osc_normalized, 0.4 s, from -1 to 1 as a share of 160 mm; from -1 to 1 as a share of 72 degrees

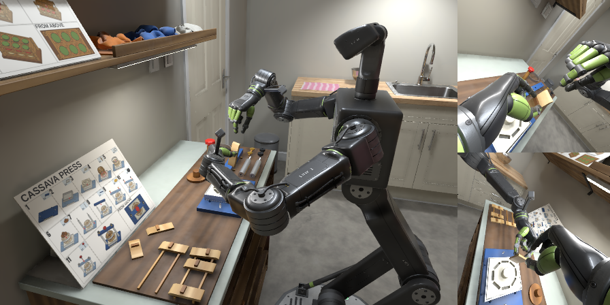R 425 -16 293, 13 22 -97, 48 84 25, 10, tips 15 29 124, 16 65 125, 6 44 74, -10 40 66, -21 39 60. L 446 18 217, -48 -83 -29, -87 50 -1, 9, tips 15 -31 124, 16 -65 125, 6 -45 63, -10 -43 56, -22 -42 51. Base. Camera 161 1078 699, 25 -88 -40, -96 -27 0

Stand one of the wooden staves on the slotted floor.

[0.009, 0.013, -0.067, 0.000, 0.000, 0.000, 0.75, 0.000, 0.000, 0.000, 0.000, 0.000, 0.000, 0.000, 0.000, 0.000, 0.000, 0.000, 0.000, 0.000, 0.000, 0.000, -0.014, -0.015, 0.013, -0.012, 0.004, 0.001, 1.00, 0.000, 0.000, 0.000, 0.000, 0.000, 0.000, 0.000, 0.000, 0.000, 0.000, 0.000, 0.000, 0.000, 0.000, 0.000, 0.000, 0.000, 0.000]
